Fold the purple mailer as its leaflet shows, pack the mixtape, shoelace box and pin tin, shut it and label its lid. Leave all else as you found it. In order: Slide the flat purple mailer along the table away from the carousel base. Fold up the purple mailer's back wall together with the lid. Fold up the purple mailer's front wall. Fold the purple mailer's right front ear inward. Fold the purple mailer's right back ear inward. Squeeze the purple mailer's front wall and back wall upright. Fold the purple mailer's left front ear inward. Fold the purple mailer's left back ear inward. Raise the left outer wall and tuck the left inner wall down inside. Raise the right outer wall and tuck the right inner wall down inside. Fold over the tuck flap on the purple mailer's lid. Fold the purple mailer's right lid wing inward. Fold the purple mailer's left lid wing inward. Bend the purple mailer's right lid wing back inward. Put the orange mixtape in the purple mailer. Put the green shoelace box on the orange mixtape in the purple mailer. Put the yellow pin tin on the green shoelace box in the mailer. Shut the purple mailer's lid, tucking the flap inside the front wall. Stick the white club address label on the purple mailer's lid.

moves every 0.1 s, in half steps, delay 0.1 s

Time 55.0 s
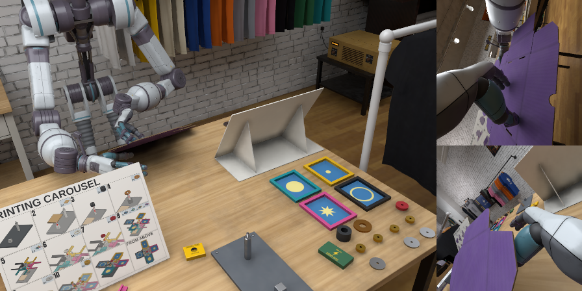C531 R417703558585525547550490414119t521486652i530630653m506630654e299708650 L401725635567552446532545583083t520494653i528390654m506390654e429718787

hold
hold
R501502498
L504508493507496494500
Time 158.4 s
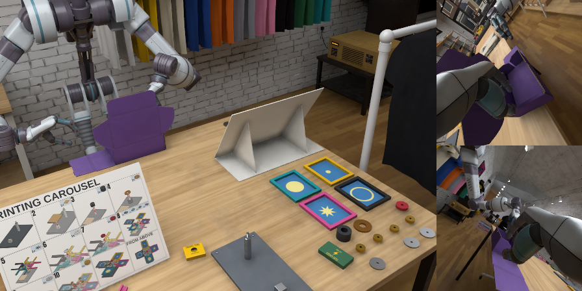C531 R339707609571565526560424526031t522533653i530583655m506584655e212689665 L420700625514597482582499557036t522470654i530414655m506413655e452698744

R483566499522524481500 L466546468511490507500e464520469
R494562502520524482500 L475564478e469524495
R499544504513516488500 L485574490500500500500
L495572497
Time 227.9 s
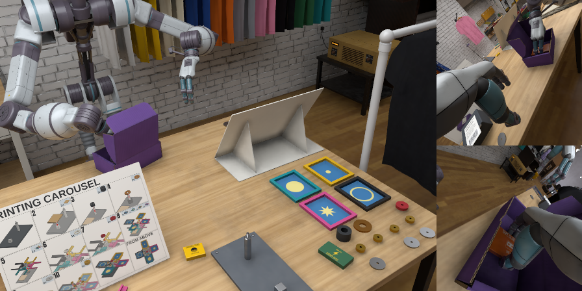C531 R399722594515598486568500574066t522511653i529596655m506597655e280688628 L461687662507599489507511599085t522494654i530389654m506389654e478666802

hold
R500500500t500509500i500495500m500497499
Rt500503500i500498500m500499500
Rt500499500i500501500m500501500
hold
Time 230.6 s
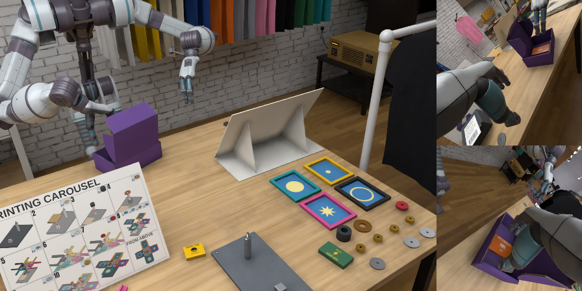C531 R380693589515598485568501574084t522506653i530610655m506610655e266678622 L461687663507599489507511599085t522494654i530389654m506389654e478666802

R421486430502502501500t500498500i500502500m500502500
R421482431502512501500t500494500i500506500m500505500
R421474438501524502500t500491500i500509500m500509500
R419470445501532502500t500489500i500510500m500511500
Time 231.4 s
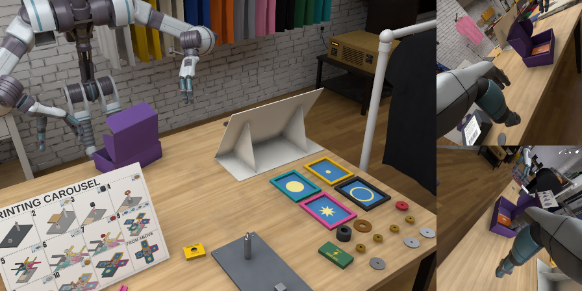C531 R348683565509598484588499548113t522491653i530625655m505624655e245670623 L461687663507599489507511599085t522494654i530389654m506389654e478666802

R422466448501536502500
R420464449501536502500
R422466448500538500500
R422466448500538500500e449466511
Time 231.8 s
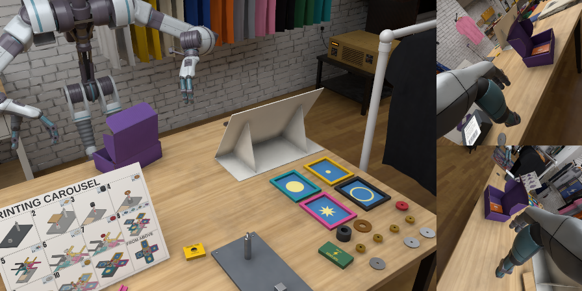C531 R330675554504599483598500522113t522492653i530625655m505624655e233664625 L461687662507599489507511599085t522494654i530389654m506389654e478666802

R424466447500536500500
R424464447500536500500
R426466449498538501500
R426466449498538501500
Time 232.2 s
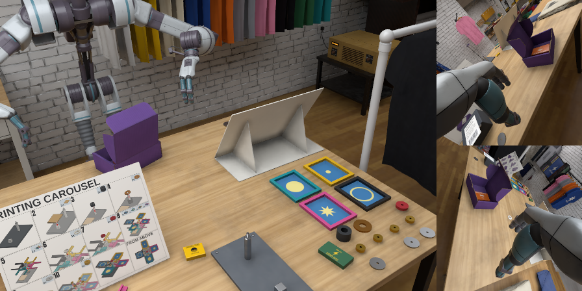C531 R312667541499599484600500490112t522492653i530625655m505624655e221656628 L461687662507599489507511599085t522494654i530389654m506389654e478666802

R426466449500536500500
R426466447501536502500
R426466447499538502500
R426466447498538501500
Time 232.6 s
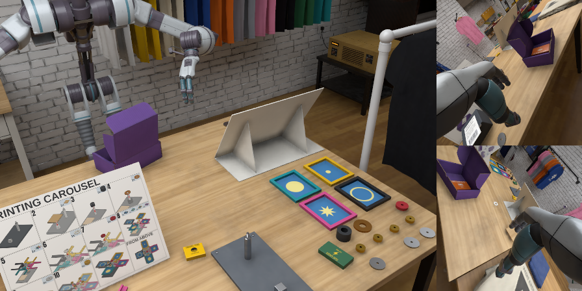C531 R298661531494599485594500467112t522492653i530625655m505624655e218651629 L461687662507599489507511599085t522494654i530389654m506389654e478666802

R425466449498538501500
R425466449498536501500
R426464447498536501500
R428464446498538501500
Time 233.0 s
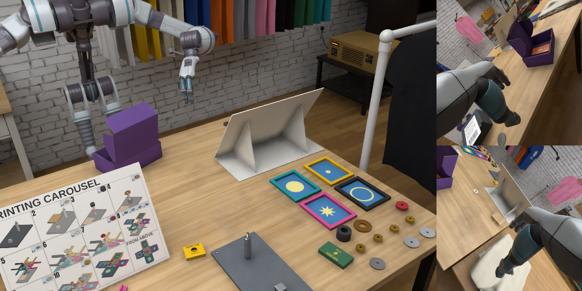C531 R281653520491599487581500442112t522492653i530625655m505624655e214646629 L461687663507599489507511599085t522494654i530389654m506389654e478666802

R428466446499538502500
R426466447499536502500
R426466447499536502500
R426466449499538502500
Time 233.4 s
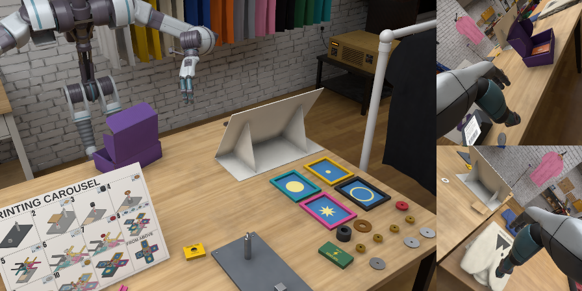C531 R263645507487599491559500420112t522492653i530625655m505624655e216639625 L461687662507599489507511599085t522494654i530389654m506389654e478666802

R431468450498536501500
R455480467498524501500
R484492488499508502500
hold
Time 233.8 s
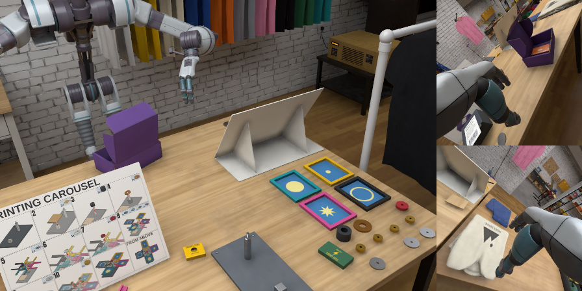C531 R253640500486599493544500410112t522492653i530625655m505624655e219636623 L461687662507599489507511599085t522494654i530389654m506389654e478666802

hold
hold
hold
R501502498
hold
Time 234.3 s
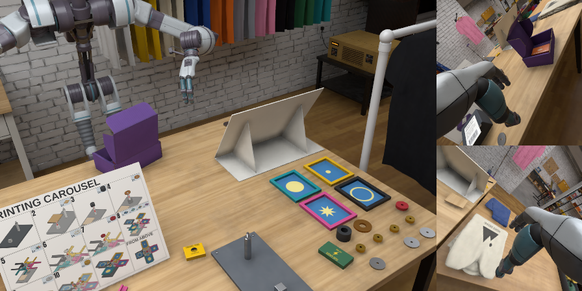C531 R253640500485599492544500410112t522492653i530625655m505624655e219636623 L461687662507599489507511599085t522494654i530389654m506389654e478666802

hold
R500500500
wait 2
B501500502
B506501508
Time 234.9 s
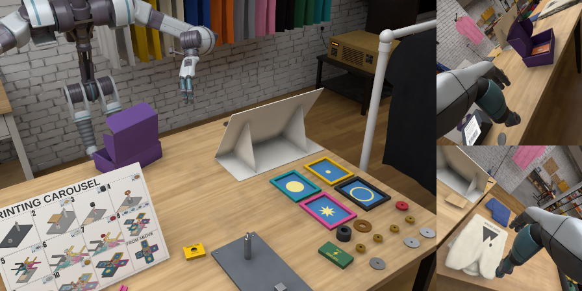C531 R253640500485599492545500410112t522492653i530625655m505624655e219636622 L461687663507599489507511599085t522494654i530389654m506389654e478666802

B513501517
B521502527
B528503536
B535504545
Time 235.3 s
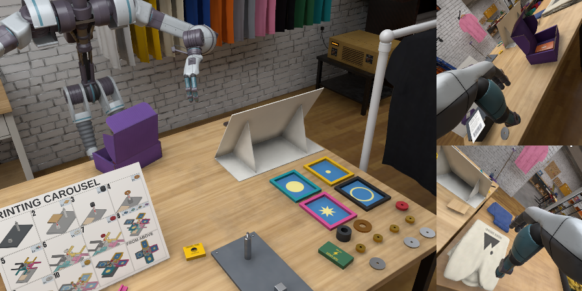C531 R267640494486599491549499413112t522492653i530625655m505624655e228636614 L468686666508599489502511599085t522494654i530389654m506389654e479666805

B541505553
B546506560
B551507566
B555508571
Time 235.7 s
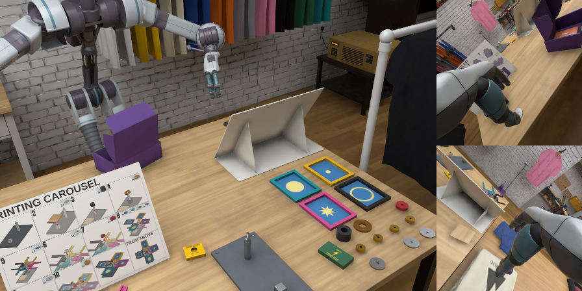C531 R319640474487599490561500421112t522492653i530625655m505624655e262636587 L491686675509599490487511599085t522494654i530389654m506389654e480666815

B558508576
B560509579
B561509581
B562510582
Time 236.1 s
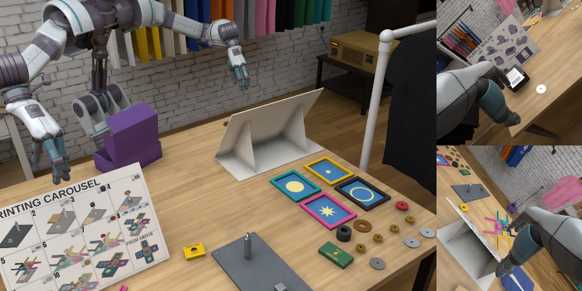C531 R410641460490599487579500439112t522492653i530625655m505624655e334636553 L525687698511599493463511592085t522494654i530389654m506389654e479666834

B562510582
R501498504 B561509580
B559508577
B556508573
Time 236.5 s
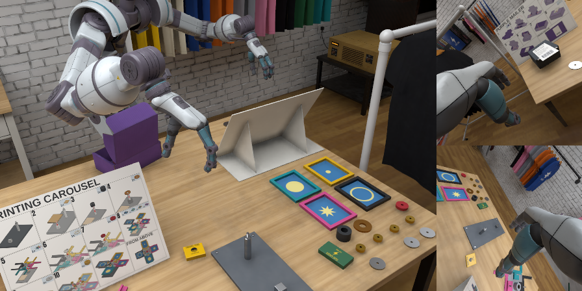C531 R497641470493599485592500460112t522492653i530625655m505624655e400636541 L552687728512599496442511580085t522494654i530389654m506389654e474666848

B552508568
B548507563
B543505556
B537504548
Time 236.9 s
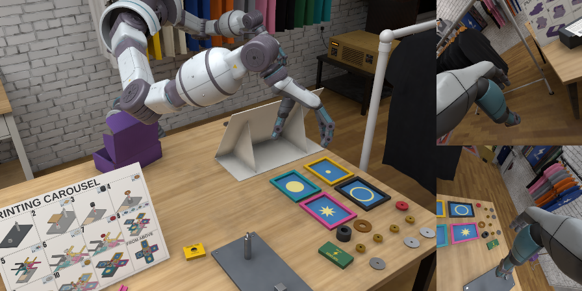C531 R558641490496599484597501477112t522492653i530625655m505624655e442636542 L566687754513599498428511569085t522494654i530389654m506389654e469666857

B530503540
B523503531
B516502522
B509501512
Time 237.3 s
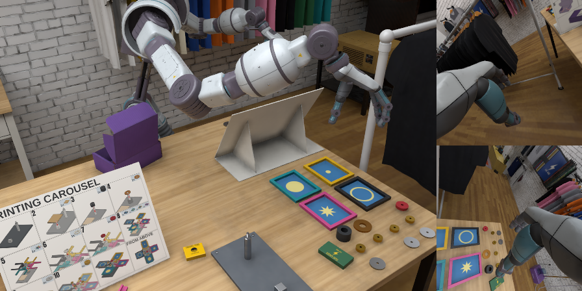C531 R601641512498598483600501490112t522492653i530625655m505624655e480636549 L573687775513599500420510559085t522494654i530389654m506389654e463666864

hold
hold
hold
hold
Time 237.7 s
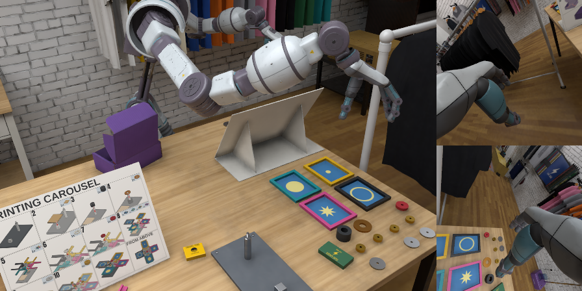C531 R604640514498599483600500491112t522492653i530625655m505624655e481636549 L573687777513599500419511558085t522494654i530389654m506389654e462666864

hold
hold
hold
hold
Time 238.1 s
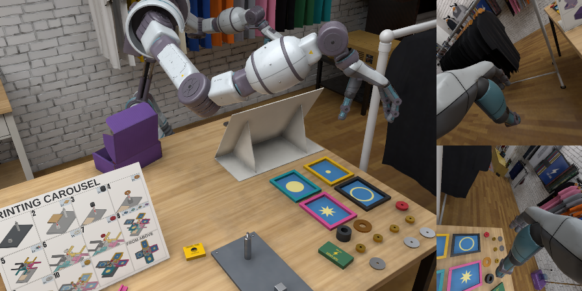C531 R604640515498599483600500492112t522492653i530625655m505624655e481636549 L573687777513599500419511557085t522494654i530389654m506389654e462666864

hold
hold
hold
hold
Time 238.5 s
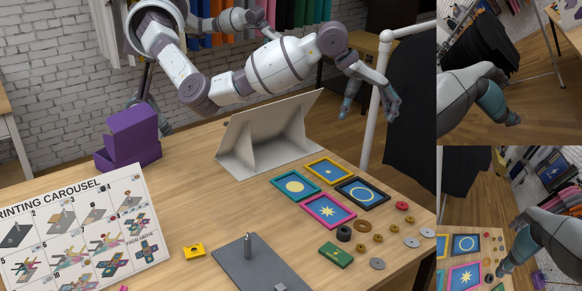C531 R604640514499599483600500492112t522492653i530625655m505624655e481636549 L573687777513599500419511558085t522494654i530389654m506389654e463666864

hold
hold
hold
R485522469500514500500
R472546440498526501500
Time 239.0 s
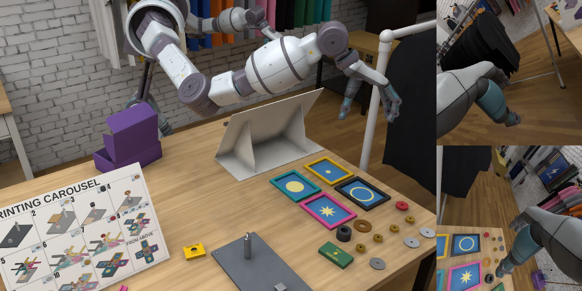C531 R604641514499599483600500491112t522492653i530625655m505624655e480636549 L573687777513599500419511557085t522494654i530389654m506389654e462666864

R465556423498530501500
R463554423498532501500
R463552425498532501500
R466554427498532501500
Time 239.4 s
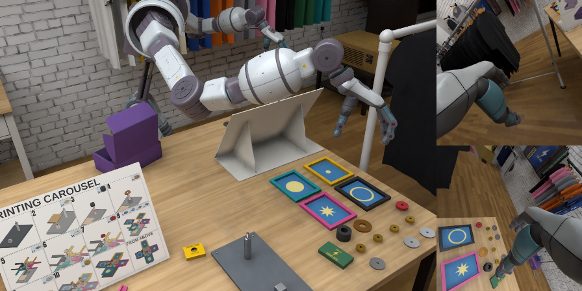C531 R596652498494598483595501468112t522492653i530625655m505624655e473638546 L573687777513599500419511558085t522494654i530389654m506389654e462666864

R466554427498530501500
R466556429498530501500
R467558431496530501500
R468564434496528501500
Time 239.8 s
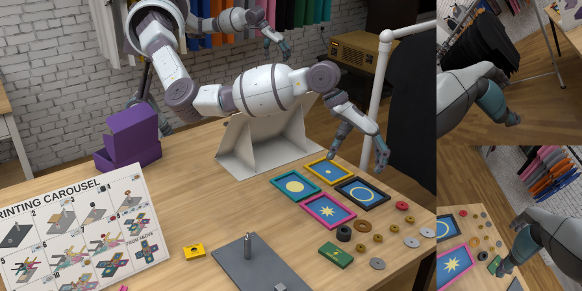C531 R589663484490598485586501449112t522492653i530625655m505624655e470639545 L573687777513599500419511557085t522494654i530389654m506389654e462666864

R473572443498524501500
R477580450498522501500
R480584454498520501500
R479586456496518501500
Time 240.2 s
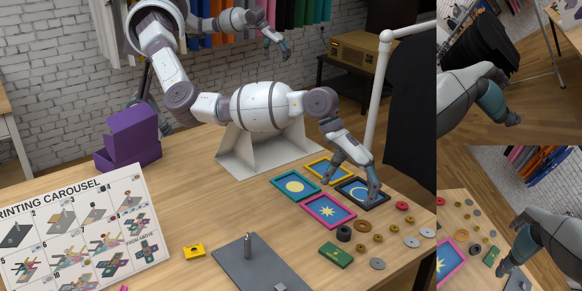C531 R582680470486598486574501432112t522492653i530625655m505624655e470644547 L573687777513599500419511557085t522494654i530389654m506389654e462666864

R479584456496518501500
R482578460498518501500
R488550474
R498518492498504501500
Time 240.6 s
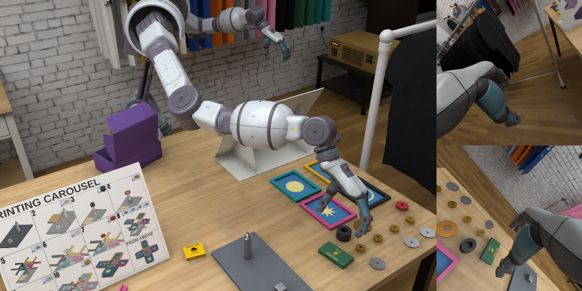C531 R578697461484598487564501423112t522492653i530625655m505624655e472648549 L573687777513599500419511557085t522494654i530389654m506389654e462666864

R500500500
hold
hold
hold
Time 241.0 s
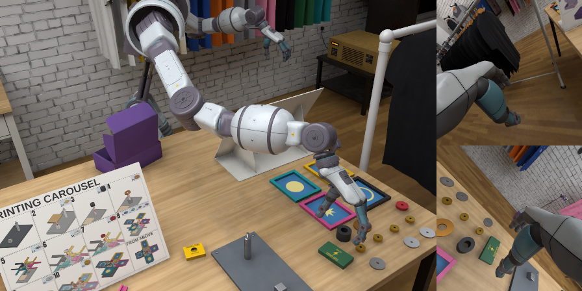C531 R578697461484598487564500423112t522492653i530625655m505624655e472648549 L573687777513599500419511557085t522494654i530389654m506389654e463666864

R501540498503500497500m500501500e501508502
R503578497506500492500t500504501i500498501m500500499e505520509
R503592497506502492500t499500500i500499500
R501578496504502493500t500501500m500501500
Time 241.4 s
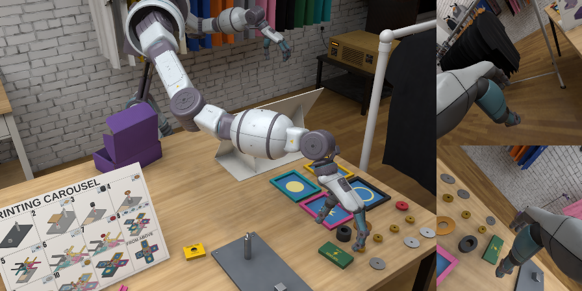C531 R578706461486598489564500423112t522492654i530625655m505624655e473650550 L573687777513599500419510558085t522494654i530389654m506389654e462666864

R500568500t500503500i500498500m500499500
R500552500t500508502i500499500m500498501
R500536500
R500526500t500496499i500510497m501500500
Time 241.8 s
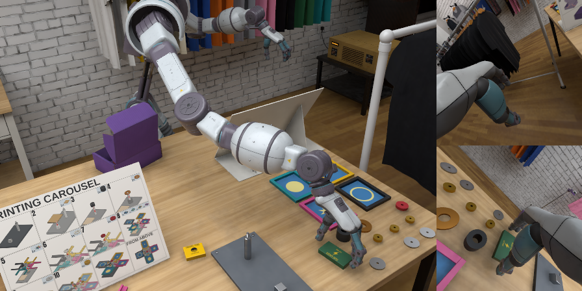C531 R578720460489599491563500422103t522496654i529617657m505623655e476655553 L573687777513599500419511558085t522494654i530389654m506389654e462666864

R500514500i500508497m500501499
Rt500495499i500510498m500500499
Rt500503501i501505499m500498500
Rt500508502i501501500m500497501
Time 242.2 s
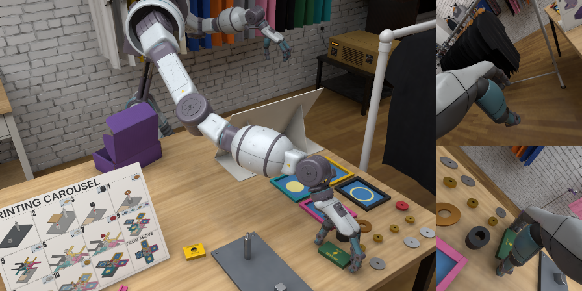C531 R578724460489599491563499422109t521493654i529622656m506623654e476656554 L573687777513599500419511557085t522494654i530389654m506389654e462666864

hold
hold
R500500500
R500498500m500499499
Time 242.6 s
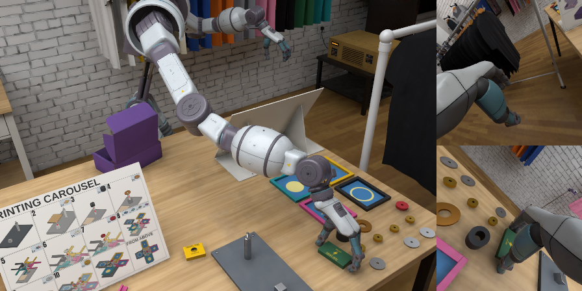C531 R578723460489599491563499422102t521499655i530622656m506620655e477656554 L573687777513599500419511557085t522494654i530389654m506389654e462666864

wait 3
Rt500501500
hold
Rt500501500
Ri500499500
Rt500501500m500499500
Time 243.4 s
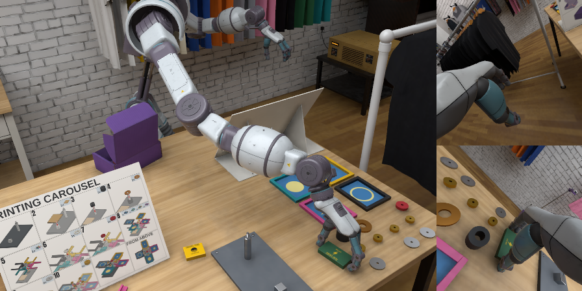C531 R578723460489599491563500422098t521502656i530620656m506619654e476656554 L573687777513599500419511557085t522494654i530389654m506389654e462666864

hold
Rt500501500i500499500
hold
Rm500499500
Rt500501500i500499500
hold
hold
Rt500501500
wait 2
R500498500503500497500t500501500i500499500
